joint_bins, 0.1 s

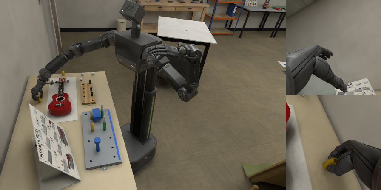R joints 60 45 -84 47 90 -28 -8, 637 -401 860, 0 -1 -100, 99 12 0, 14, tips 13 24 104, 20 49 106, 5 52 105, -8 34 53, -18 33 48. L joints -1 63 74 120 115 -74 19, 312 382 1432, 56 -64 -53, -66 4 -75, 81, tips 13 10 103, 18 -89 104, 3 -90 105, -11 -90 102, -24 -88 86. Torso joints 821. Base. Camera 1039 948 1844, -62 -52 -58, -69 72 9

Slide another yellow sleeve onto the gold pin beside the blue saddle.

134 137 124 149 118 125 141 2 128 128 128 128 128 128 128 128 128 128 128 128 128 128 128 128 128 128 128 128 128 128 255 128 128 128 128 128 128 128 128 128 128 128 128 128 128 128 128 128 128 128
